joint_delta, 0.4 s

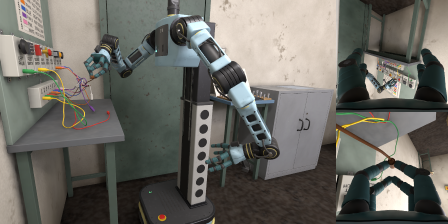R joints 43 24 -52 122 41 -74 -73, 458 57 1062, 44 60 -67, -81 59 0, 7, tips 19 -12 130, 19 11 130, -19 5 128, -19 -5 128. L joints -13 50 -118 43 67 98 -97, 3 365 724, 64 -67 -39, 68 72 -12, 112, tips 19 66 131, 19 -66 131, -19 -66 131, -19 66 131. Torso joints 760. Base. Camera 467 991 1101, -36 -90 -24, -93 37 2

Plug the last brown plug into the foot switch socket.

R500499499500499500501493t500524487i501465476m500472480r500527481 L500499500499500500501500t500500500r500500500 B500500500
